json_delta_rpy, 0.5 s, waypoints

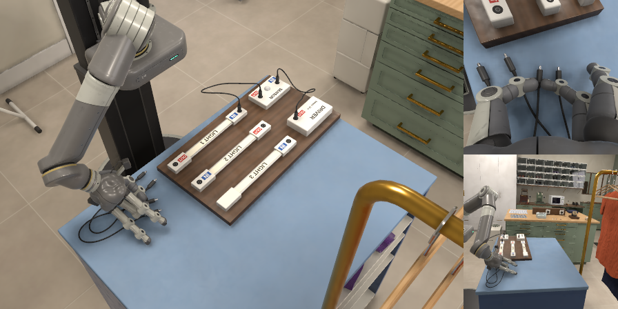R 452 -288 870, 36 53 -77, 90 -42 13, 3, tips 0 -17 159, 30 95 176, 0 10 161, -30 118 163. Base. Camera 1172 -621 1988, -46 43 -77, 72 70 -3

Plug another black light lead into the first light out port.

{"arm": {"position": {"x": 4.3, "y": 4.4, "z": 50.6}, "rotation": {"roll": 0.6, "pitch": 0.7, "yaw": 0.1}, "grip": 0.00, "thumb": {"thumb_x": 0.0, "thumb_y": 21.1, "thumb_z": -13.5}, "index": {"index_x": 0.0, "index_y": -2.2, "index_z": 1.1}, "middle": {"middle_x": 0.0, "middle_y": -31.1, "middle_z": -23.7}, "ring": {"ring_x": 0.0, "ring_y": -13.9, "ring_z": 9.4}}, "base": {"forward": 0.1, "left": 0.0, "turn_left": 0.0}}
